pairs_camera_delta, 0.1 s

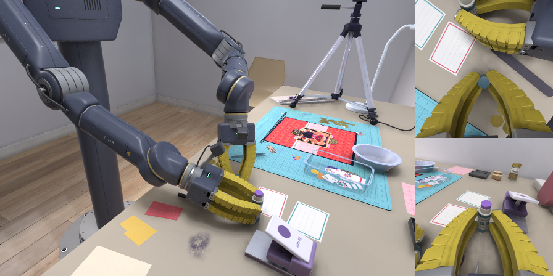R 110 156 543, 91 41 -8, -26 42 -87, 23. L 78 113 662, 2 100 9, -99 3 -16, 11. Camera 411, 4 -89 -45

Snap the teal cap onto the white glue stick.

R: position x=+0 y=+0 z=+0 grip=-4 | L: position x=+3 y=-13 z=-13 rotation rx=+0.0 ry=+0.1 rz=-0.1 grip=-11
